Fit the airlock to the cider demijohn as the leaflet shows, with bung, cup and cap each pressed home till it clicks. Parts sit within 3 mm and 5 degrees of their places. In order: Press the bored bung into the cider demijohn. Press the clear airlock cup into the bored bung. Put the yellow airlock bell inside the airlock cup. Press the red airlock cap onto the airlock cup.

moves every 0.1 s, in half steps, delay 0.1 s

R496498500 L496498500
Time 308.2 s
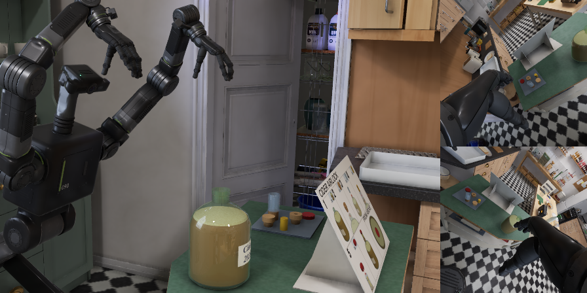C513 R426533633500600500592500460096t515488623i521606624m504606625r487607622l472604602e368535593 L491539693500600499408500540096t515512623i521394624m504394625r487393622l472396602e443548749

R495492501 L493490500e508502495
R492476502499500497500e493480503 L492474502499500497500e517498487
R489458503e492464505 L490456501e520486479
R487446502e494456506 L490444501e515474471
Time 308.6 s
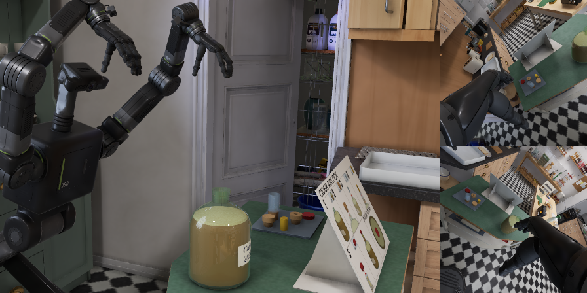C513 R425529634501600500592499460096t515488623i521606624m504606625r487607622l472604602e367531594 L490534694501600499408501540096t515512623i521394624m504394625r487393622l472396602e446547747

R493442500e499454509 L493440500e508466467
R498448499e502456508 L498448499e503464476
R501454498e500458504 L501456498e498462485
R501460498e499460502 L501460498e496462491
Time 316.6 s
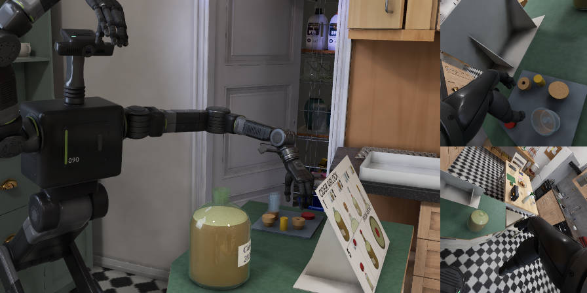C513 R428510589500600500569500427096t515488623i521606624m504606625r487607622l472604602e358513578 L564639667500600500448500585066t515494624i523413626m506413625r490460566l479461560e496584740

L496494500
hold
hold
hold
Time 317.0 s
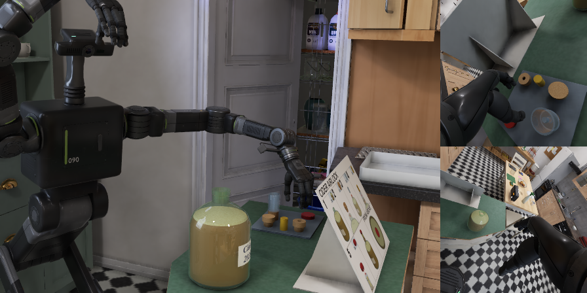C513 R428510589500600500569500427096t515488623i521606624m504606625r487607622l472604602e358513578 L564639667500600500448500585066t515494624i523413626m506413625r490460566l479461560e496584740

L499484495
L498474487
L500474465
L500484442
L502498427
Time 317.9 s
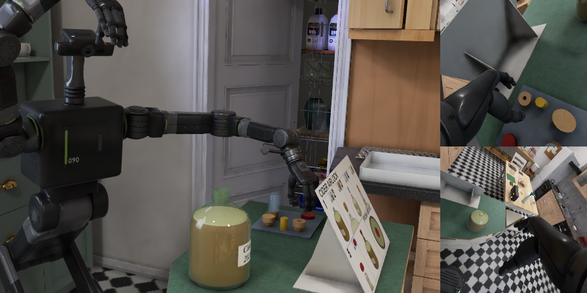C513 R428510589500600500569500427096t515488623i521606624m504606625r487607622l472604602e358513578 L565637650500600500448500585066t515494624i523413626m506413625r490460566l479461560e501585729

hold
hold
hold
L497498501
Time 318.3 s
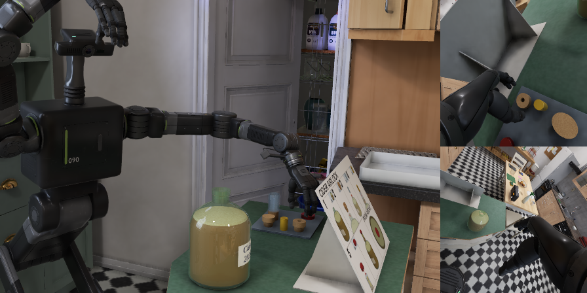C513 R428510589500600500569500427096t515488623i521606624m504606625r487607622l472604602e358513578 L565639649500600500448500585066t515494624i523413626m506413625r490460566l479461560e502586728

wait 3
L497498501
hold
hold
L497496501
hold
L497502501t500495500i500503500m500505500
L498512499
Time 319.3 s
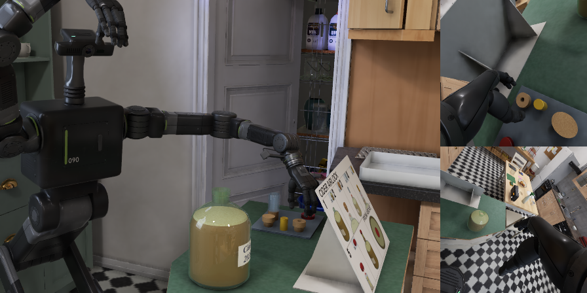C513 R428510589500600500569500427096t515488623i521606624m504606625r487607622l472604602e358513578 L565640650500600500448500585064t515493624i523414626m506414625r490460566l479461560e501586728

L498524499t500495500i500504500m500505500
L498534499t500496500i500504500m500505500
L498534499t500496500i500504500m500505500
L497530501t500496500i500504500m500505500
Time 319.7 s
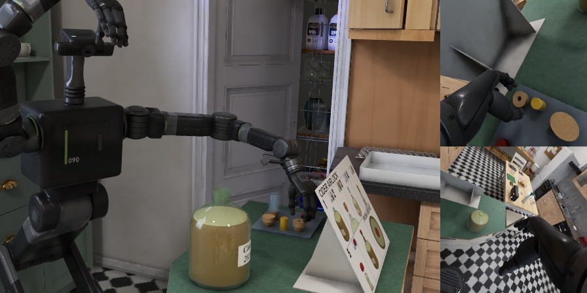C513 R428510589500600500569500427096t515488623i521606624m504606625r487607622l472604602e358513578 L565646650500600500447500585052t515487624i523419626m506421625r490460566l479461560e502588727

L497518501t500496500i500505500m500505500
Lt500496500i500505500m500505500
Lt500496500i500506500m500505500
Lt500496500i500506500m500505500
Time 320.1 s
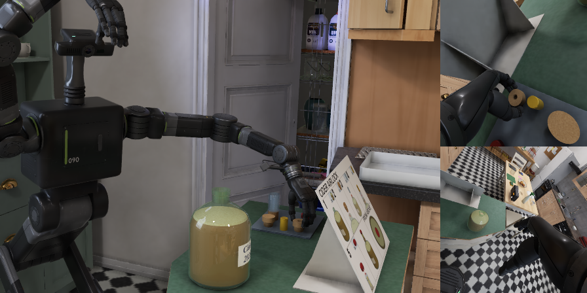C513 R428510589500600500569500427096t515488623i521606624m504606625r487607622l472604602e358513578 L565649650500600500448500585041t515482624i523425626m506427625r490460566l479461560e502589727

Lt500496500i500506500m500505500
Lt500501500i500506500m500501500
Lt500497499i500502499m500501499
Lt500491499i500503499m500503499r500500498l500500499
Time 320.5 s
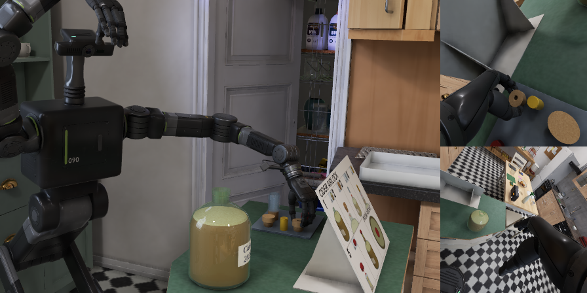C513 R428510589500600500569500427096t515488623i521606624m504606625r487607622l472604602e358513578 L565649650500600500448500585038t515482624i524430626m506430625r490460566l479461560e502589727

L498492499t501484497i500505498m500506498r500500497l501500497
L498484499t501484497i499507498m500507498r500500497
L498472499i499508498m500508497r500500497l501499497
L497462501m500508498r500500497
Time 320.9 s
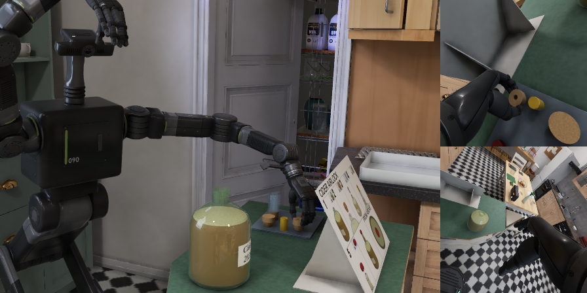C513 R428510589500600500569500427096t515488623i521606624m504606625r487607622l472604602e358513578 L565647649500600500447500585035t515479624i524429625m506430625r490460563l479461557e502588727

L497462501r500500497l500500498
L497468501r500500497l500500498
L497478501e503488499
Lr500499497l500499498
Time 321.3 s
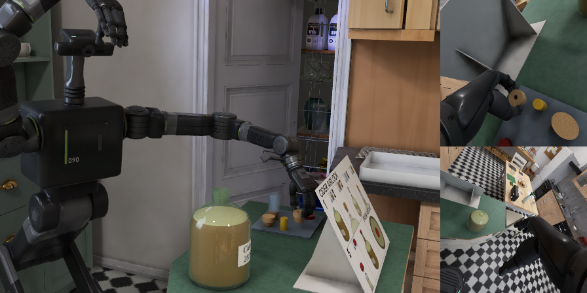C513 R428510589500600500569500427096t515488623i521606624m504606625r487607622l472604602e358513578 L565641650500600500448500585035t515479624i524429625m506430625r490460559l479460554e502586728

hold
hold
Lr499499499l500499498
L496494500
L497482498
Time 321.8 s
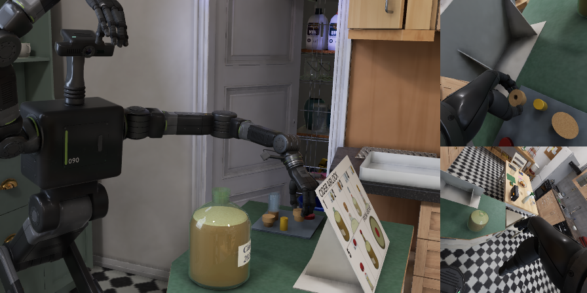C513 R428510589500600500569500427096t515488623i521606624m504606625r487607622l472604602e358513578 L565640650500600500448500585035t515480624i524429625m506430625r490459557l478459552e502586728

L494466494t502485497r500499499
L483450481500502500500
L471438466500504500500
L458428449500506500500
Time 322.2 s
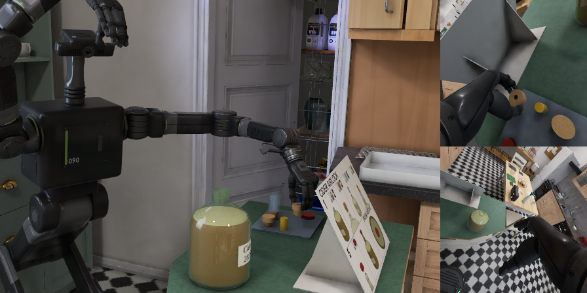C513 R428510589500600500569500427096t515488623i521606624m504606625r487607622l472604602e358513578 L562632646500600500449500586035t516480624i524429625m506431625r490458556l478458551e502584727

L452424444500506500500
L447422436500506500500
L446422435500506500500
L447422436500506500500
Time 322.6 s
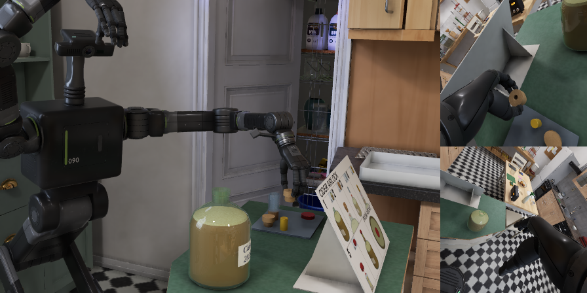C513 R428510589500600500569500427096t515488623i521606624m504606625r487607622l472604602e358513578 L554618635500600500452500588035t516480624i524429625m506431625r490458556l478458551e503581723

L446422438500506500500e509470457
L444424434500506500500e509466454
L442426430500506500500
L440436429500506500500
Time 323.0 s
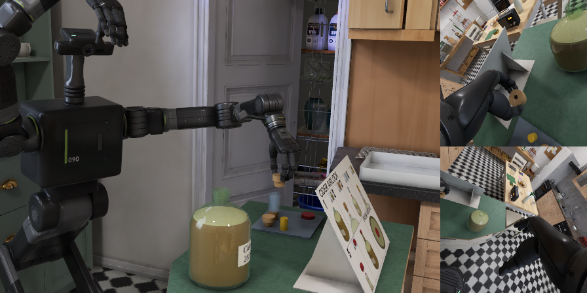C513 R428510589500600500569500427096t515488623i521606624m504606625r487607622l472604602e358512578 L543603622500600500456500590035t516480624i524429625m506431625r490458556l478458551e505575715

L439436426500506500500
L436444424500508500500
L435450422500508500500
L432458420500508500500e495472427
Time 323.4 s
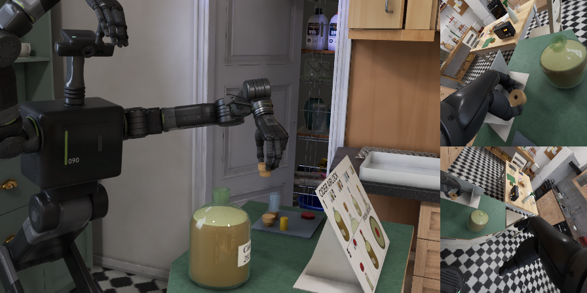C513 R428510589500600500569500427096t515488623i521606624m504606625r487607622l472604602e359513578 L531591606500600500460500592035t516480624i524429625m506431625r490458556l478458551e507570702

L431466417500508500500e490470427
L431476417498508499500e487474427
L429484416498508499500
L427488415500508500500
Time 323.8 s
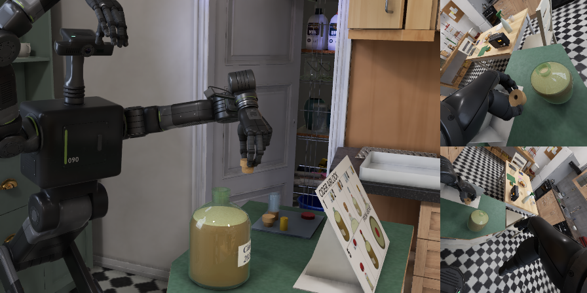C513 R428510589500600500569500427096t515488623i521606624m504606625r487607622l472604602e358512578 L515585586500600500466500594035t516480624i524429625m506431625r490458556l478458551e504563682

L429492416500508500500t500485497i499508499m500508497r500499500
L436494424498506499500
L445498437498506499500
L464508460e484494460
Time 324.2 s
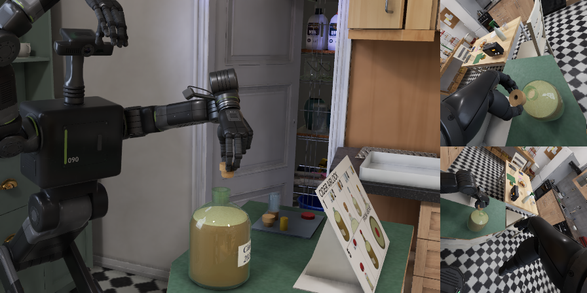C513 R428510589500600500569500427096t515488623i521606624m504606625r487607622l472604602e358512578 L503584570500600500471500596035t516480624i524430626m506431625r490457556l478458551e499562667

L482518480
L494516494
hold
hold
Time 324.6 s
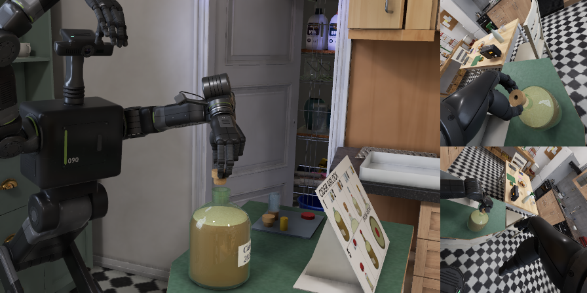C513 R428510589500600500569500427096t515488623i521606624m504606625r487607622l472604602e358512578 L500587567500600500471500596035t516480624i524430626m506431625r490457556l478458551e499562665

hold
L500506504
L503516507
L504524505
L501528503
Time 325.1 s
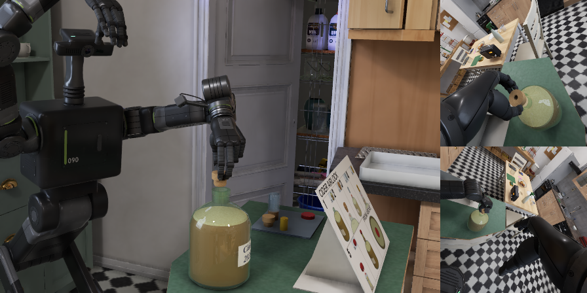C513 R428510589500600500569500427096t515488623i521606624m504606625r487607622l472604602e358512578 L501590568500600500471500596035t516480624i524430626m506431625r490457556l478458551e499564666

L497528501
L497526501
L497514501
hold
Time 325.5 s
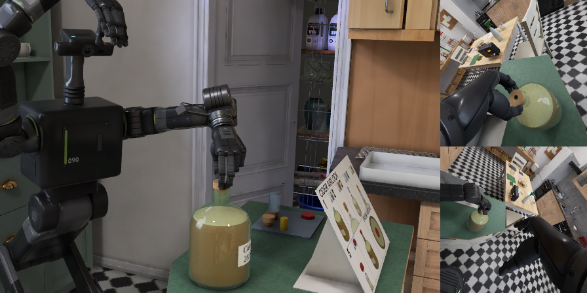C513 R428510589500600500569500427096t515488623i521606624m504606625r487607622l472604602e358512578 L501596568500600500471500596035t516480624i524430626m506431625r490457556l478458551e500567667

hold
hold
L498504503t502475493i498513496m499513495l500500501
L499506502t504461486i498520494m499519492r500500501
L499510502t505458483i497522493m499521491
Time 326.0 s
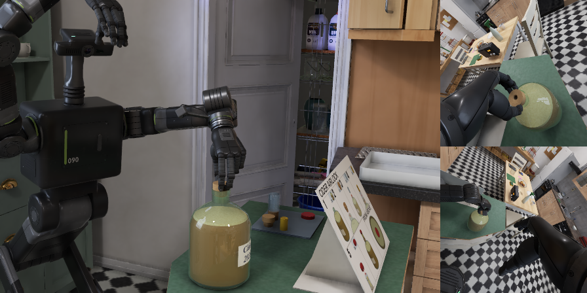C513 R428510589500600500569500427096t515488623i521606624m504606625r487607622l472604602e358512578 L501596568500600499471501596033t515479624i524430625m506431625r490457557l478458551e500567667

L497516501t505458483i497523493r500500499
L497522501l500500499
L499528502m500521491
L499532502
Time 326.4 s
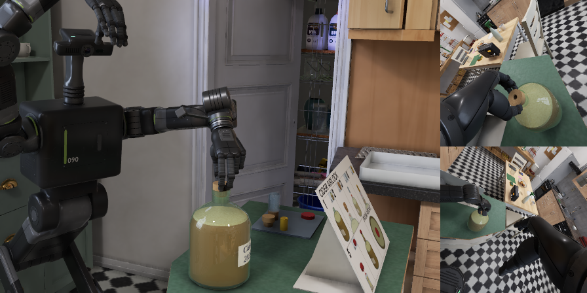C513 R428510590500600500569500427096t515488623i521606624m504606625r487607622l472604602e358512578 L501596568500600498471502596033t515478624i523430625m505431625r490457556l478458551e500567667

L499534502
hold
hold
L497520501
L497508501
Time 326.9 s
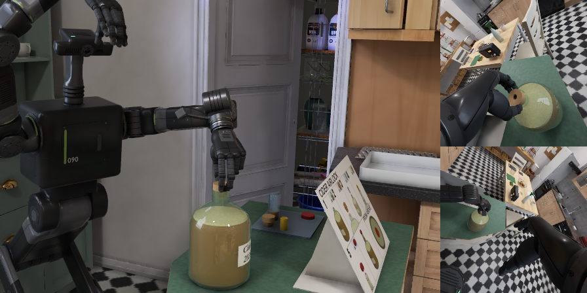C513 R428510590500600500569500427096t515488623i521606624m504606625r487607622l472604602e358513578 L501596568500600498471502596033t515478624i523430625m506431625r490457556l478458551e501568667

L497500501
L497494501
L497490501
L496490502
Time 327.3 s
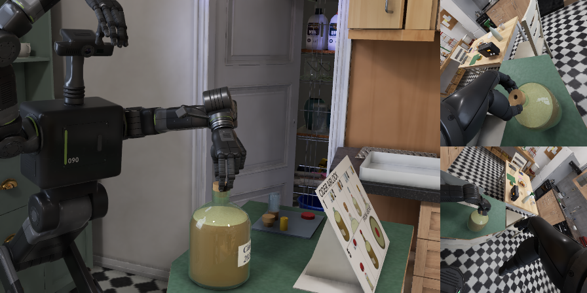C513 R428510589500600500569500427096t515488623i521606624m504606625r487607622l472604602e359513578 L501596568500600500471500596033t515478624i523430625m506432625r490457556l478458551e500567667

L496490502t504457482
hold
hold
L497494501t502477494i499512497m500511496e498490496
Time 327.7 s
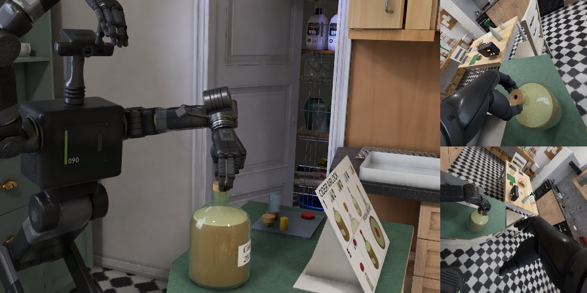C513 R428510589500600500569500427096t515488623i521606624m504606625r487607622l472604602e358512578 L501596568500600500471500596033t515478624i523430626m506431625r490457556l478458551e500567667

L497498501t500501500i500501500m500501500
Li500499500m500499500
Lt500501500i500498500m500499500
Lt500501500i500498500m500498500
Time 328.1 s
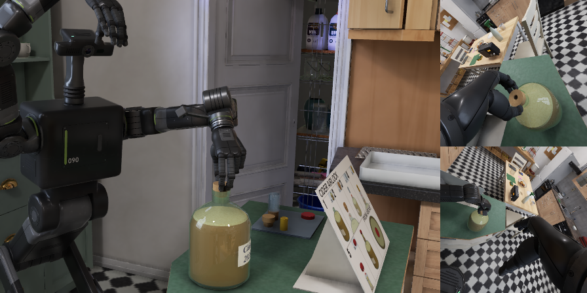C513 R428510589500600500569500427096t515488623i521606624m504606625r487607622l472604602e358512578 L501596568500600499471500596038t515481624i524427626m506429625r490457556l478458551e500566667

L497496501t500502500i500498500m500498500
L498484503t500507499i500493499m500491499r500501504l501501503
L499468506t500510500i500488500m500487500
L506450517t500510500i500489500m500488500r500502507l501502506
L513440533501498498500t500506500l500501504
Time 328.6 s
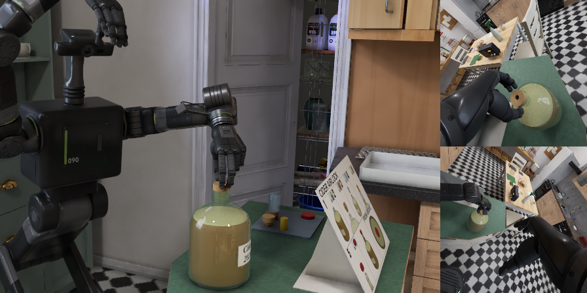C513 R428510589500600500569500427096t515488623i521606624m504606625r487607622l472604602e358512578 L501592568500600500471500596056t515489624i524418626m506418625r490458559l478459554e500564668

L526448562500494500500r500499503l500500503
L535466586500492500500r500500502l500500502
L542482602502490501500r500500502e524500589
L542488605502490501500e519502593
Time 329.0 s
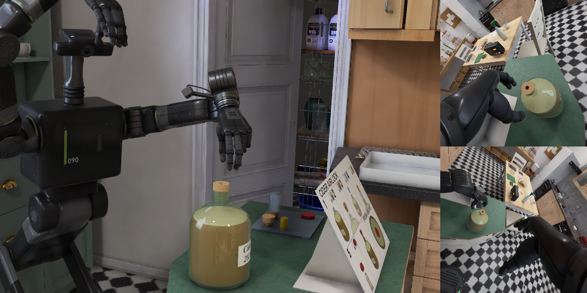C513 R428510589500600500569500427096t515488623i521606624m504606625r487607622l472604602e358512578 L506583579500600499468501595064t515493624i524414626m506414625r490458564l478460558e502562676

L543492603500490500500r500501501l501500501e515508593
L543496603500490500500r500501501e511514595
L542506602502492501500e505518589
L542512602503492499500t500499500e501522589
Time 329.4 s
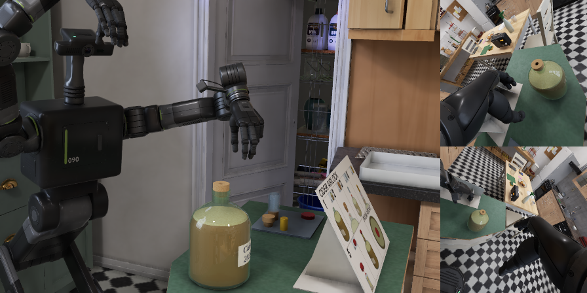C513 R428510589500600500569500427096t515488623i521606624m504606625r487607622l472604602e358513578 L516582604500600499460501592064t515493624i524414626m506414625r490460566l479460559e506565701

L539518598503492499500e495524586
L539526598500490500500e490526592
L539534598500490500500
L539540595500492500500
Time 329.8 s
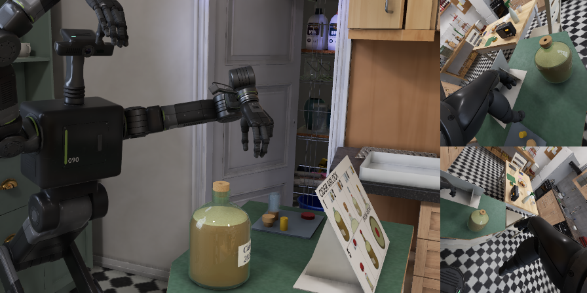C513 R428510589500600500569500427096t515488623i521606624m504606625r487607622l472604602e358512578 L525587624500600499455501589064t515493624i524414626m506414625r490460566l479460559e504570720

L536546591502492501500
L536550589502492501500
L535554586500492500500
L536558584500492500500
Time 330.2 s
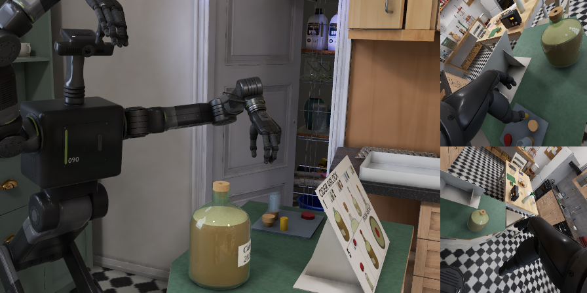C513 R428510589500600500569500427096t515488623i521606624m504606625r487607622l472604602e358513578 L533597643500600500450500586064t515493624i524414626m506414625r490460566l479460559e498576736

L536562584500492500500
L534562583501492498500
L532562582501492498500
L533562581500492500500
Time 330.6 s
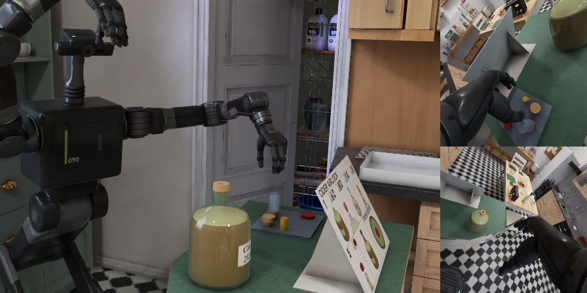C513 R428510590500600500569500427096t515488623i521606624m504606625r487607622l472604602e358513578 L541610661501600500445500583064t515493624i524414626m506414625r490460566l479460559e490580749

L529558573500494500500
L524552561500494500500
L513542536
L507532516
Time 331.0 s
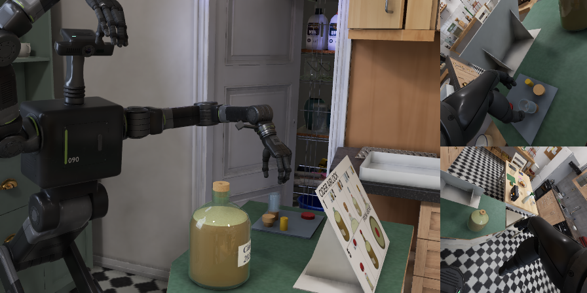C513 R428510590500600500569500427096t515488623i521606624m504606625r487607622l472604602e358513578 L546622675500600500441500581064t515493624i524414626m506414625r490460566l479460559e484580755

L502520504
L500506500
hold
hold
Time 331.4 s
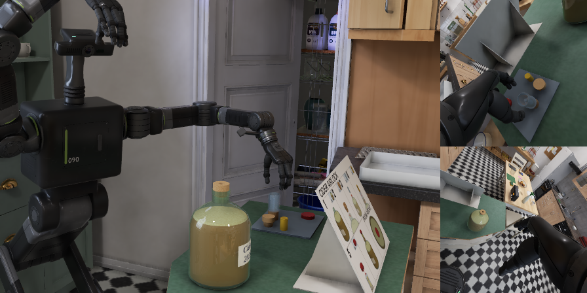C513 R428510590500600500569500427096t515488623i521606624m504606625r487607622l472604602e358513578 L547626676500600500441500581064t515493624i524414626m506414625r490460566l479460559e483580755

hold
hold
L499496497
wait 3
L498512496t500494500i500504500m500505500
L496528495502498501500
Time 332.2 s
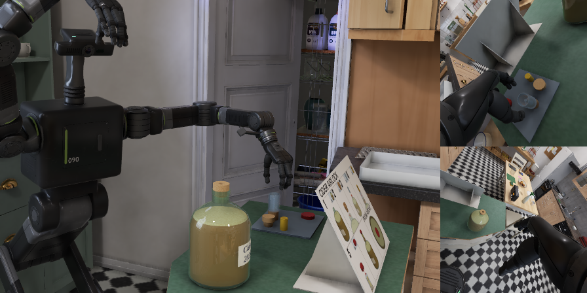C513 R428510590500600500569500427096t515488623i521606624m504606625r487607622l472604602e358513578 L547626676500600500441500581063t515492624i524414626m506414625r490460566l479460559e484580755

L496544495t500494500i500504500m500505500
L498550496t500495500i500505500m500505500
L498548499m500505500
L498538499t500496500i500505500m500505500
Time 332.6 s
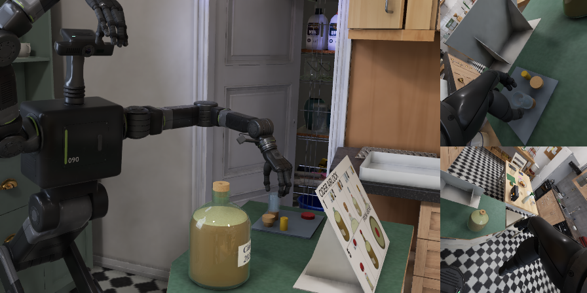C513 R428510590500600500569500427096t515488623i521606624m504606625r487607622l472604602e358513578 L547635675500600501440499580049t515485624i524420626m506421625r490460566l479460559e484580755

L498518499t500497500i500505500m500505500
Lt500496500i500506500m500505500
L498498499i500506500m500505500
Lt500496500i500506500m500505500
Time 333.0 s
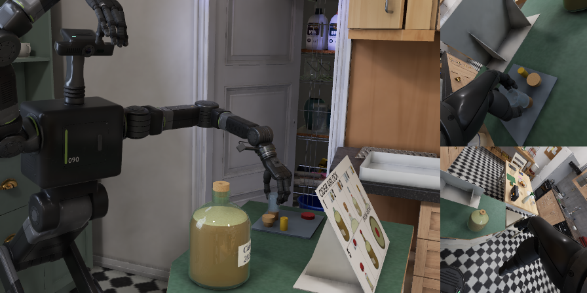C513 R428510590500600500569500427096t515488623i521606624m504606625r487607622l472604602e358513578 L547639675500600501440499580039t515481624i524427626m506428625r490460566l479460559e485580754

Li500506500m500505500
Lt499500500i500502500m500501500
Lt500493499i499504499m500502499r500500499
Lt501486497i499506498m500505498r500500497l500500497
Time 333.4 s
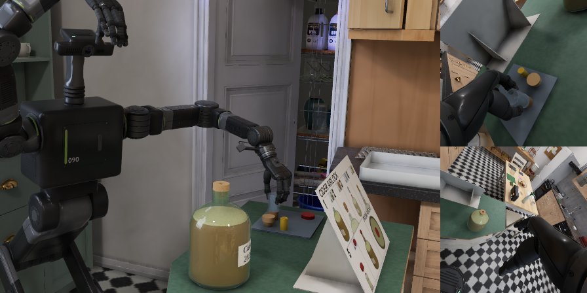C513 R428510590500600500569500427096t515488623i521606624m504606625r487607622l472604602e358513578 L547639675500600501440499580036t515481624i524431626m506430626r490460566l479460559e485580754

L498488499t502481496i499508497m500507497
L498476499t502483497i499508498r500500497
L498460499t502483497i499510498m500509498r500500497l500500498
L498454499l501499498
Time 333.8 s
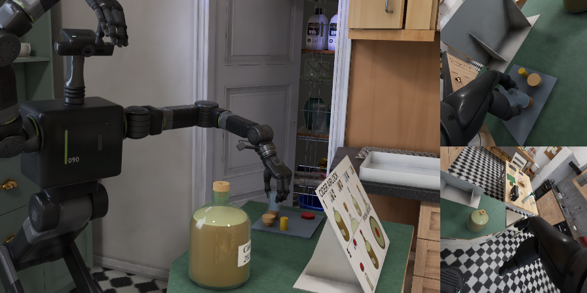C513 R428510590500600500569500427096t515488623i521606624m504606625r487607622l472604602e358513578 L547637675500600501440499580033t515479624i524431625m506431625r490460562l479460556e484580755

L498458499t501483496r500500497l501499498
L498468499m500508497r500500497l500499498
L498480499
Lt501482496r499499498l500500498
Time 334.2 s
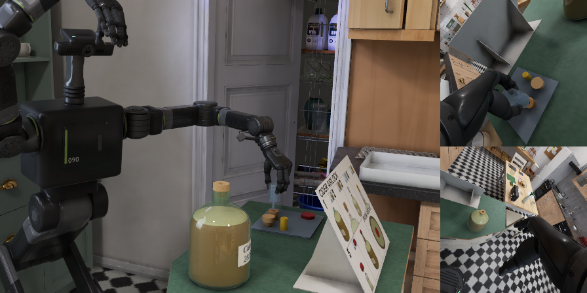C513 R428510590500600500569500427096t515488623i521606624m504606625r487607622l472604602e358513578 L547629675500600500440499580033t515479624i524431626m506432625r491460559l479459553e484580755

hold
hold
L498484496r500499499l500499499
L496468491
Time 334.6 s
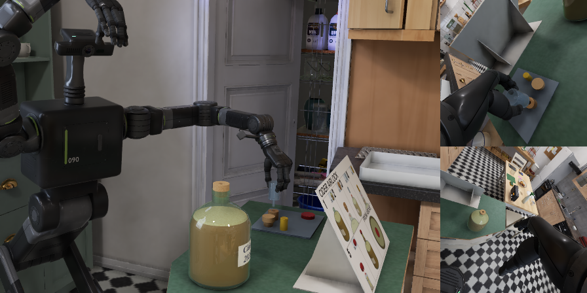C513 R428510590500600500569500427096t515488623i521606624m504606625r487607622l472604602e358513578 L547629675500600501440499580033t515479624i524431626m506431625r490459557l479459552e484580755

L489450475500502500500
L481442458500504500500r500499499
L471434439500506500500
L467428427500508500500
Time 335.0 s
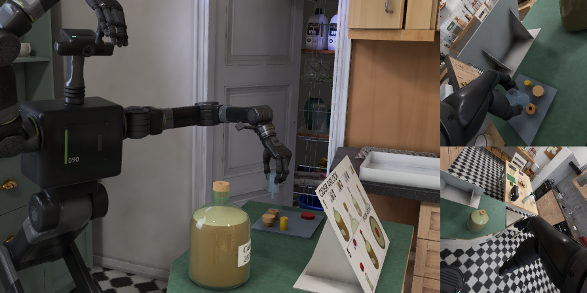C513 R428510590500600500569500427096t515488623i521606624m504606625r487607622l472604602e358513578 L544617668500600500442500581033t515479624i524431626m506431625r490458556l478458551e487580751

L465426418500508500500
Re502500501 L465426418501508498500e538484444
L464428420500508500500
L464424420500508500500
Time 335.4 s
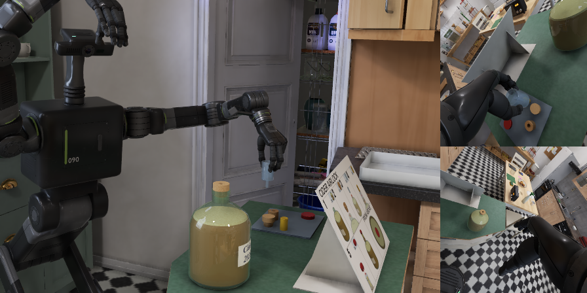C513 R428510589500600500569500427096t515488623i521606624m504606625r487607622l472604602e358513578 L537602651500600500447500585033t515479624i524431626m506431625r490458556l478458551e496577740

L462430419500506500500
L461430416500506500500
L461436414500508500500
L462438412500508500500e524464421
